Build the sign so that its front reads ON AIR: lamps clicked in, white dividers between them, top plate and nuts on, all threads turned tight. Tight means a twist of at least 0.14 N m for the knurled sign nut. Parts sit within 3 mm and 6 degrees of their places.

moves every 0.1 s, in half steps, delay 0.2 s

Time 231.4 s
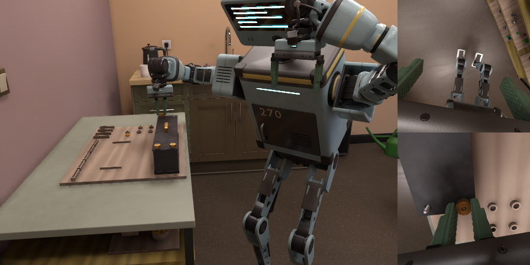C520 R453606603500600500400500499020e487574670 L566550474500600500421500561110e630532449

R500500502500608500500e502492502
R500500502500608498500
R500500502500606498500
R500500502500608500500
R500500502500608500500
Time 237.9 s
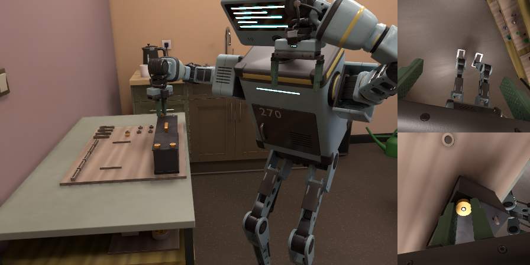C520 R454607603500600499584500554020e487573670 L566550474500600500421500561110e630531449

R498500502500566500500
hold
hold
hold
R500500502502500500510
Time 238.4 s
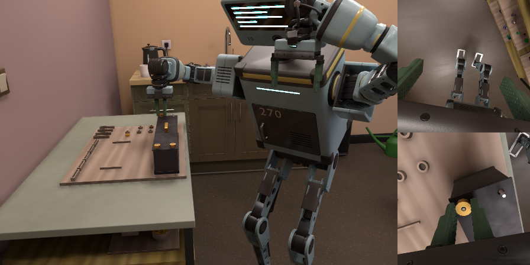C520 R453607603500600499600500496020e487573670 L566550474500600500421500561110e630531449

R500500502502500500507
hold
hold
R500500500500474500500e500494500
R500500500500430500500
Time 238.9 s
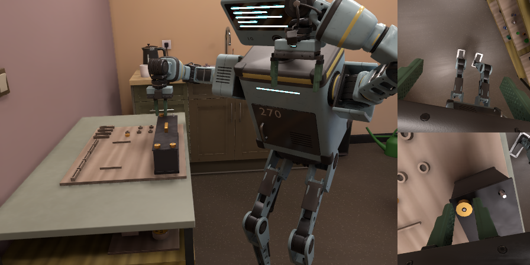C520 R453607604500600500600500495027e487573670 L566550474500600500421500561110e630531449

R500500500500400500500
R500500500500390500500
R500500500500386500500e500498500
R500500500500388500500
R500500500500388500500
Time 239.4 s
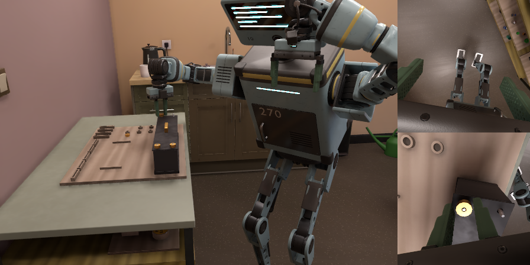C520 R453607603500600500576500565027e487573670 L566550474500600500421500561110e630531449

R500500500500388500500
R500500500500390500500e498498498
R500500500500388500500
R500500500500390500500
R500500500502388500500
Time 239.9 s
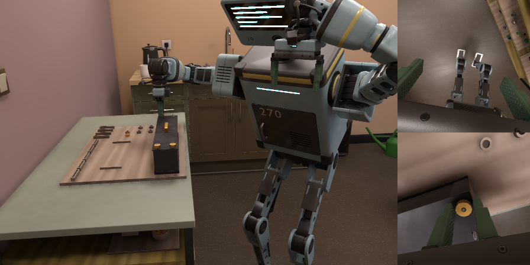C520 R453607603500600499481501598027e487574670 L566550474500600500421500561110e630531449

R500500500502388500500e498498500
R500500500500388500500
R500500500500390500500
R500500500500390500500
R500500500500386500500e500498500
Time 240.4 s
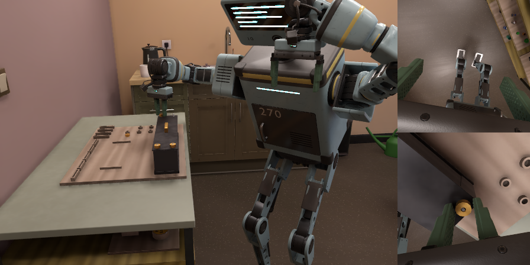C520 R453607603500600500406500533027e487574670 L566550474500600500421500561110e630531449

R500500500500388500500
R500500500500388500500
R500500500500388500500
R500500500500388500500e501496504
R500500500500388500500
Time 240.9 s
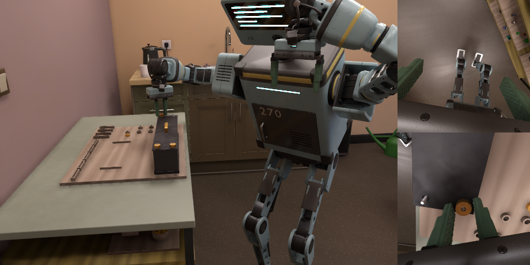C520 R453607603500600500424500435027e487575670 L566550474500600500421500561110e630531449

R500500500500414500500
R498498500498456502500
hold
R500502500500500500500
R500500500500502500473
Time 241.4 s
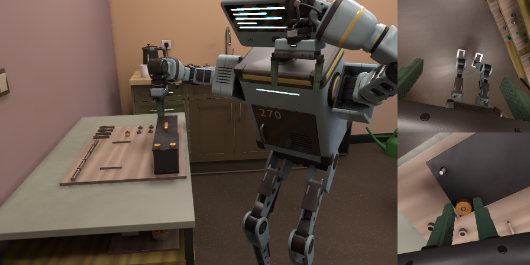C520 R453607604500600499486499401027e487575670 L566550474500600500421500561110e630532449

R500500500
R500500500500500500500
hold
R500500500500524500500
R500500500500570500500
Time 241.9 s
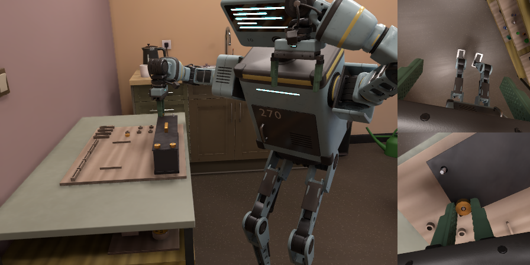C520 R453607603500600499485499401021e487575670 L566550474500600500421500561110e630532449

R500500500500600498500
R500500500500610498500e500494500
R500500500500612500500
R500500500500612500500
R500500500500612500500e498498498
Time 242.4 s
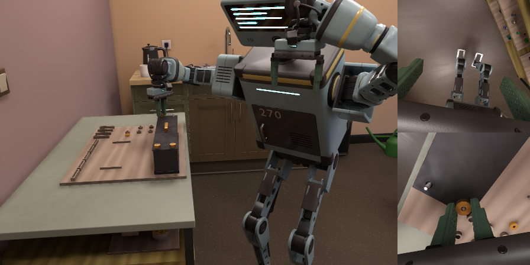C520 R453607604500600499422500438021e487574670 L566550474500600500421500561110e630531449

R500500498500612498500
R500500498500612498500
R498500498500610500500e500490502
R498500500500612500500
R498500500500612500500
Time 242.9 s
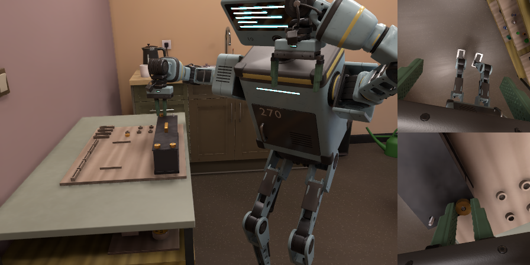C520 R454607604500600500407500537021e487574670 L566550474500600500421500561110e630532449

R498500500500612500500
R498500500500612500500
R498500500500612500500e500496500
R496500499500612500500
R496500499500612500500
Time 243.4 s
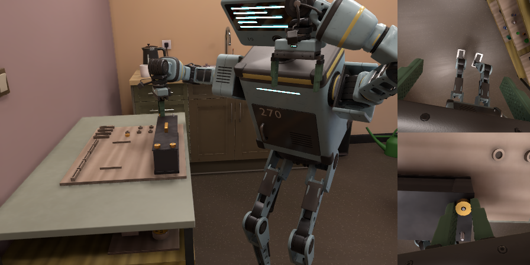C520 R454607603500600500486500599021e487574670 L566550474500600500421500561110e630531449

R496500501500612500500e501494504
R498500502500612500500
R498500502500612500500
R498500502500612500500
R498500502500612500500e502496502
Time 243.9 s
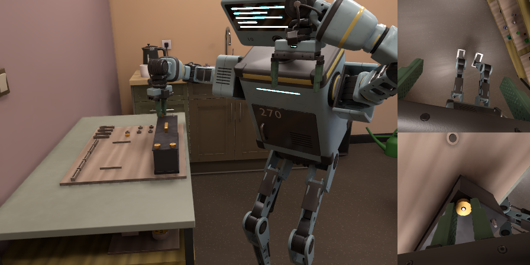C520 R454607603501600500579500562021e487573670 L566550474500600500421500561110e630532449

R498500502500586500500
R498500502502542500500
R499500504502512500500
hold
hold
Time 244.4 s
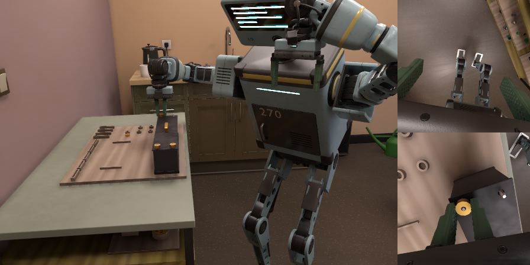C520 R453607603500600500600500496021e487572670 L566550474500600500421500561110e630532449

R500500502500500500510
R500500502500500500506
hold
hold
R500500500500474500500
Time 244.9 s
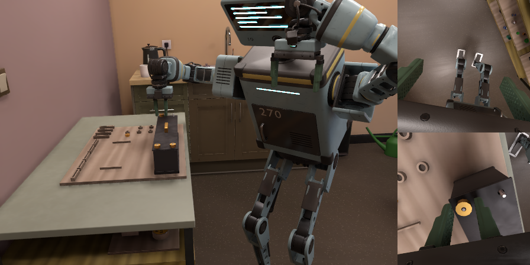C520 R453607604500600499600500495027e487572670 L566550474500600500421500561110e630532449

R500500500500430500500
R500500500500400500500
R500502500500388500500e498498498
R500502500500388500500
R500500500500388502500
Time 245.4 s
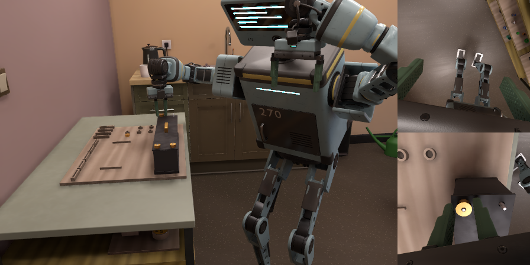C520 R453607603501600500588500548027e487573670 L566550474500600500421500561110e630531449

R500500500500388502500e502500502
R500500500500388500500
R500500500500388500500
R498498500500390500500
R500500500502388500500e500498502
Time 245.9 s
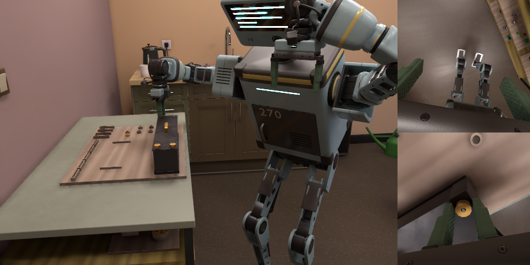C520 R453607603500600499502501600027e487574670 L566550474500600500421500561110e630532449

R500500500500388500500
R500500500500388500500
R500500500500388500500
R500500500500388500500e498498498
R500500500500388500500
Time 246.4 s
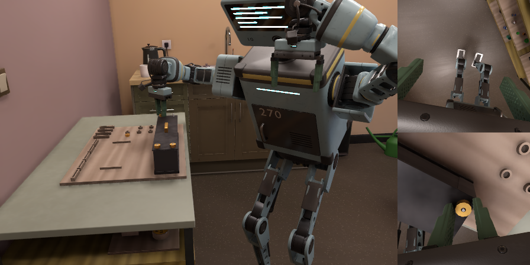C520 R453607603500600499415501552027e487574670 L566550474500600500421500561110e630532449

R500500500500388500500
R500500500500390502500
R500500500500388502500e502496502
R500500500500386500500
R500500500500388500500
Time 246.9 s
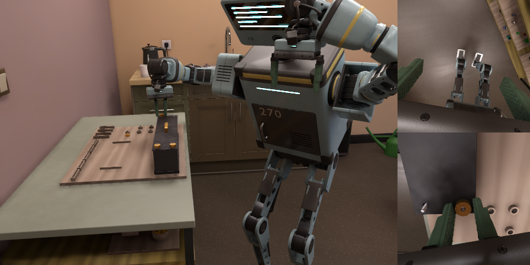C520 R453607603500600499412500452027e487574670 L566550474500600500421500561110e630531449

R500500500500390500500
R500502500500388500500
R500500500500388502500e502498502
R500500500500388502500
R502500500500388500500
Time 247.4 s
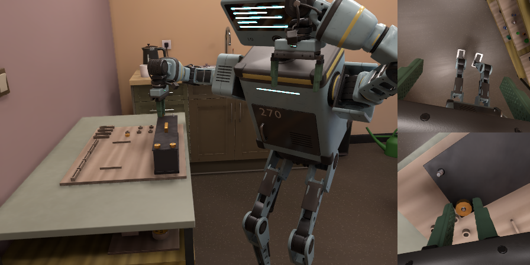C520 R453607603500600500498500400027e487575670 L566550474500600500421500561110e630532449

R500498500500414500500
R500500500500458500500
hold
hold
R500500500500500500473
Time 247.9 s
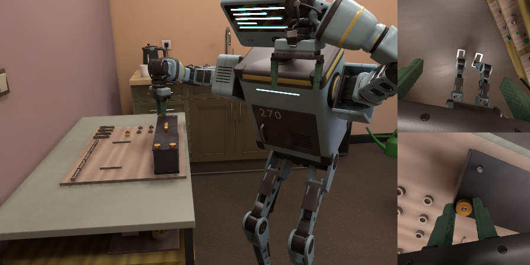C520 R453607603500600500564500423027e487576670 L566550474500600500421500561110e630532449

hold
hold
hold
R500500500500526500500
R500500500500570500500e503494505
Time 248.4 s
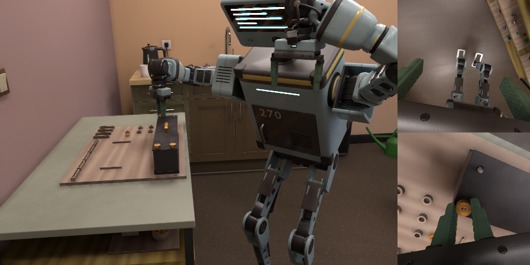C520 R453607603500600500564500423020e487576670 L566550474500600500421500561110e630532449

R500500500500600500500
R500500500500612500500
R500500500500612500500
R500500500500610500500e500496500
R500500500500610500500
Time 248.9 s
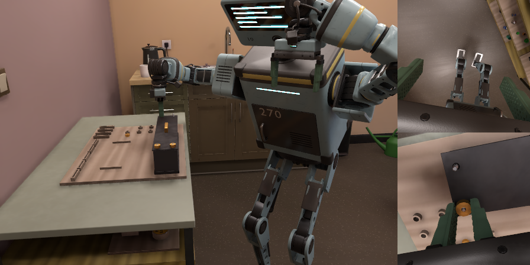C520 R453607603500600500493500400020e487575670 L566550474500600500421500561110e630532449

R500500500500612500500
R500500500500612500500e498496498
R500500500500612500500
R500500500500612500500
R500500500500612500500e501494504
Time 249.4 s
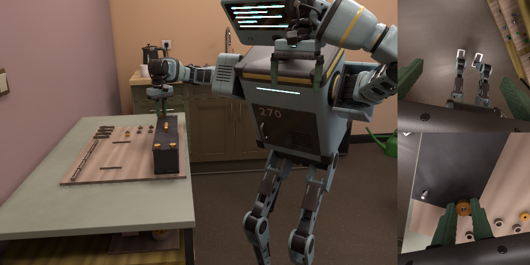C520 R453607603500600500411500455020e487574670 L566550474500600500421500561110e630531449

R500500500498612500500
R500500500498612500500
R500500500500612500500
R500500500500612500500
R498500500500612500500e500494500
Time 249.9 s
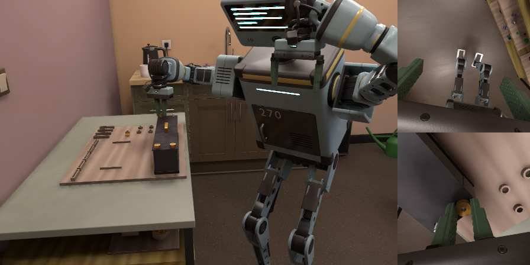C520 R453607603500600500417500556020e487574670 L566550474500600500421500561110e630532449

R500500500500610500500
R500500500500612500500
R500500500500612500500e501494504
R500500500498612500500
R498500500498612500500
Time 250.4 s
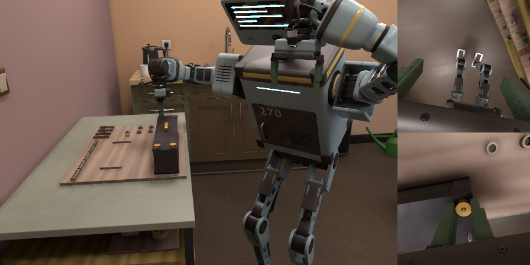C520 R453607603500600500506500600020e487573670 L566550474500600500421500561110e630531449

R498500500500612500500
R498500500500612500500
R500500500500586500500e500496500
R500500500500546500500
hold
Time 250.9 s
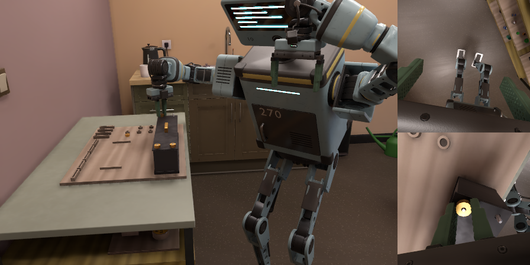C520 R453607603500600500588500547020e487573670 L566550474500600500421500561110e630531449

hold
R498500502500544500504
R498500502500580500500
R500500500500560500500
R500500498500522500504
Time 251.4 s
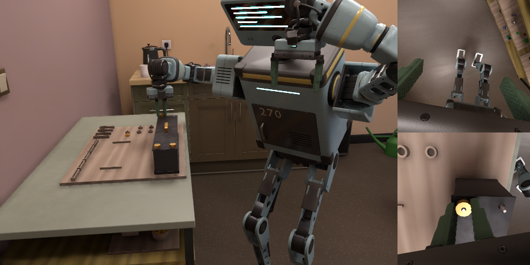C520 R453607604501600500598499517021e487573670 L566550474500600500421500561110e630531449

hold
hold
hold
hold
R498500500500500502510
hold
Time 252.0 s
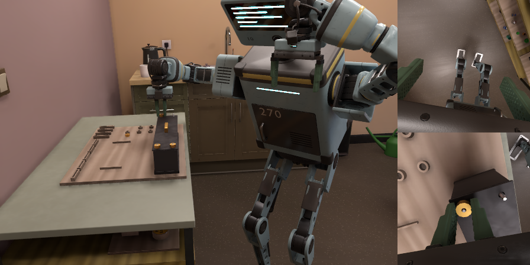C520 R453607604501600500600499499021e487573670 L566550474500600500421500561110e630531449

R500500500
hold
R500490500
R500474500
R494464499500488498500
R482468501500468498500
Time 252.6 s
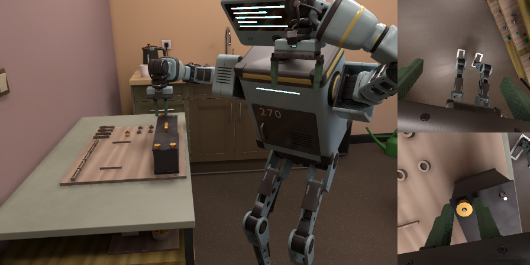C520 R453606604500600500600500499031e487573670 L566550474500600500421500561110e630531449

R467480501500446500505e485488492
R457494502500428500500
R451506503500416500500
R449514503500412502500
R449524503500412502500
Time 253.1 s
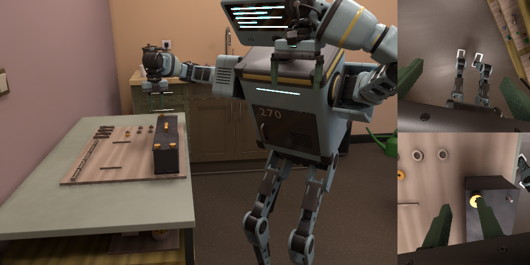C520 R446600604501600500590499543036e482571667 L566550474500600500421500561110e630532449

R449530503500412500500
R449532503500412500500e487492490
R451532503500412500500e486488488
R451532503502412502500
R449534503500410502500
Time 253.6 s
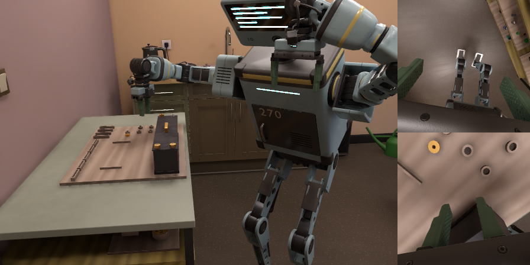C520 R432607604501600499530500596036e478570663 L566550474500600500421500561110e630531449

R449534503500412500500
R449534503500412500500
R451532503500414502500
R453534503500414502500
R461536503500430500500
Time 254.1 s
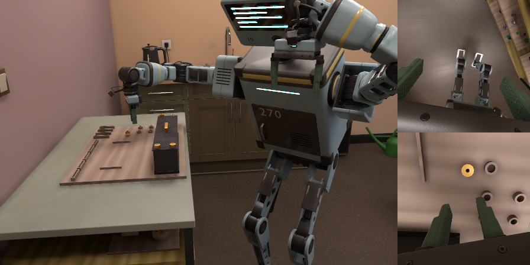C520 R418616605501600500450501586036e473569658 L566550474500600500421500561110e630532449

R478534501500460500500
R490526501500482502500
R498512500
hold
hold
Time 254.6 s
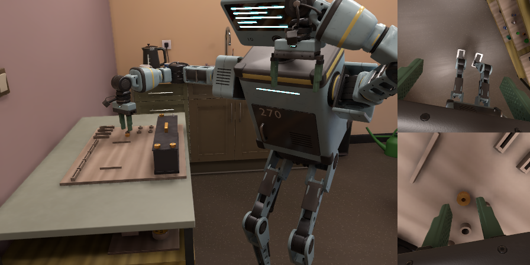C520 R411625606500600499418501557036e471568655 L566550474500600500421500561110e630532449

hold
R500514500500490500500
R500528498500482500500
R502532500500486498500
R500526500500494500464
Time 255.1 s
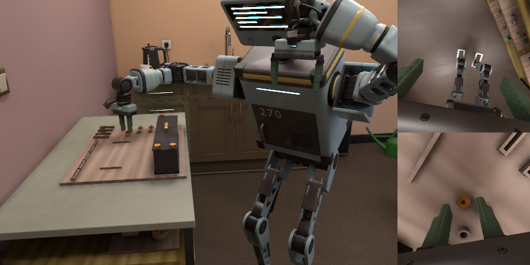C520 R411628605500600499414500552036e471569655 L566550474500600500421500561110e630532449

R500516500
hold
hold
R500498500
R500484500
R502464500500498500500
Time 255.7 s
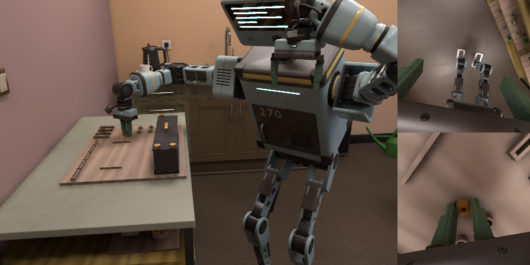C520 R411631605500600500413500549020e471569655 L566550474500600500421500561110e630532449

R512448500500480500500
R526442500500460500500
R541446498500438500500
R551454499500422498500
R555458500500416498500
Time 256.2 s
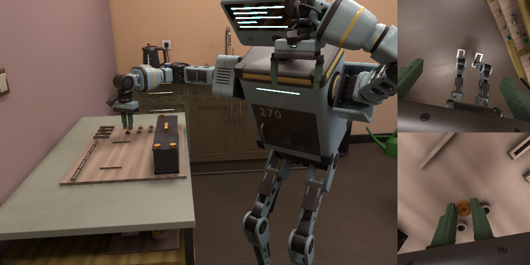C520 R415620605500600499405500530020e473570658 L566550474500600500421500561110e630532449

R555458498498414500500
R557458498500414500500
R557458498500414498500
R555458498500412498500
R555458500500412500500
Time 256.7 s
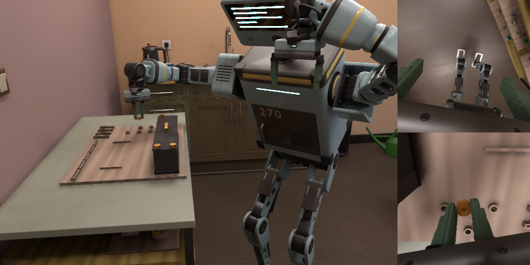C520 R430608605500600499412499452020e479573663 L566550474500600500421500561110e630532449

R557460498500414500500
R557464498500414500500e511500510
R555474498500412498500e514492514
R555486500500412498500e518488517
R555494500500414500500e522492519
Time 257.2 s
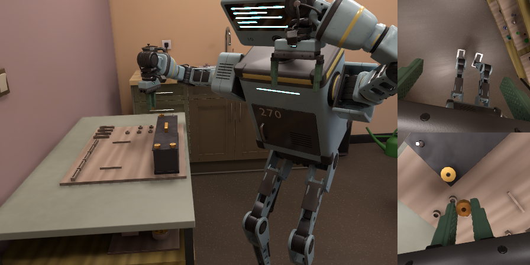C520 R445597605500600499475499403020e482574666 L566550474500600500421500561110e630531449

R557500500500414500500e520502515
R555500498498414500500e518508513
R553500497498414500500e518502513
R547500499500426500500e516496512
R538500499500442500500e513494508
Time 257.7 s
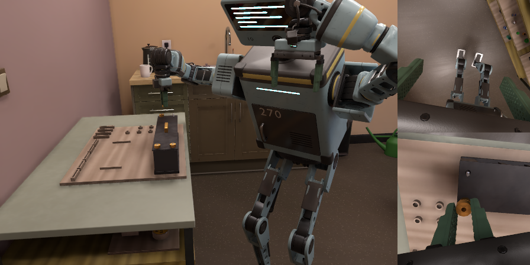C520 R460596605500600499554499416020e488574671 L566550474500600500421500561110e630532449

R520500499500468498500e505500505
R506500501
hold
R500500500500500500500
R500502500
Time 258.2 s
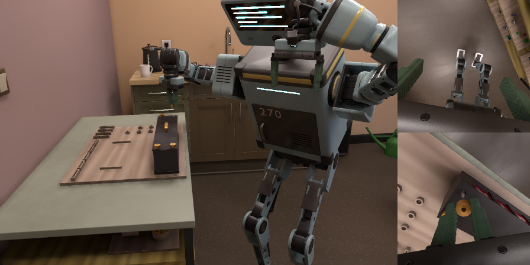C520 R467596605501600499580499440020e490573672 L566550474500600500421500561110e630531449

R500518500500498500500
R500534502500494500500
R500534502500494502500
R500526502500494502500
R500520500500496500500
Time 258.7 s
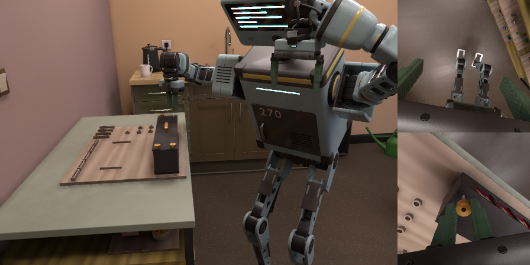C520 R467602605500600499582499442020e492574673 L566550474500600500421500561110e630531449

R500518500
R500518500
R500514500500508500500
R500508500500544500500
R500504500500584500500e503492505
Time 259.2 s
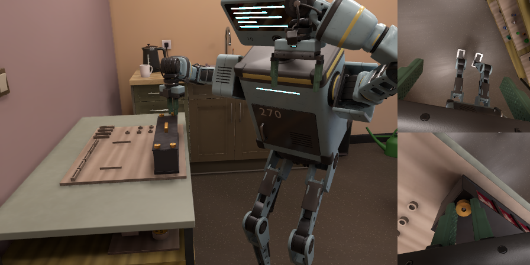C520 R467606605500600499581499442020e493575674 L566550474500600500421500561110e630531449

R500504500500604500500
R500504500500608500500
R500504500500608500500e503492505
R498504500500608498500
R498504500500608498500
